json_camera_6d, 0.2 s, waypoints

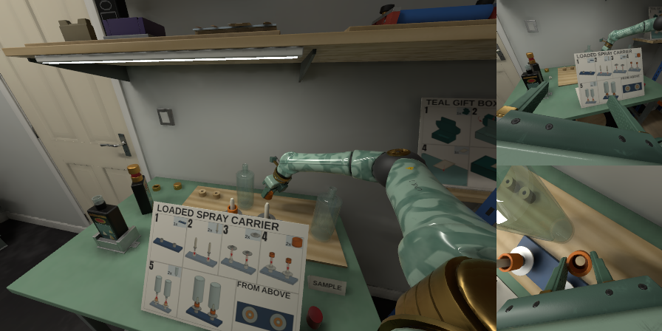R 89 124 740, -31 65 69, 81 -20 56, 41. L -386 234 170, 40 -22 89, 86 43 -28, 110. Base. Head -36 28. Camera 572, 0 -89 -46
{"right": {"position": [0.089, 0.124, 0.740], "rotation": [-0.502, -0.731, 0.461, 0.806, -0.203, 0.556], "gripper": 0.041}, "left": {"position": [-0.386, 0.234, 0.170], "rotation": [0.319, -0.877, -0.359, 0.858, 0.428, -0.284], "gripper": 0.110}, "base": [0.000, 0.000, 0.000], "head": [-0.636, 0.480]}

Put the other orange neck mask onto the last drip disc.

{"right": {"position": [0.084, 0.101, 0.688], "rotation": [-0.568, -0.727, 0.386, 0.732, -0.230, 0.642], "gripper": 0.033}, "left": {"position": [-0.385, 0.234, 0.170], "rotation": [0.319, -0.877, -0.358, 0.858, 0.428, -0.283], "gripper": 0.110}, "base": [0.000, 0.000, 0.000], "head": [-0.636, 0.480]}
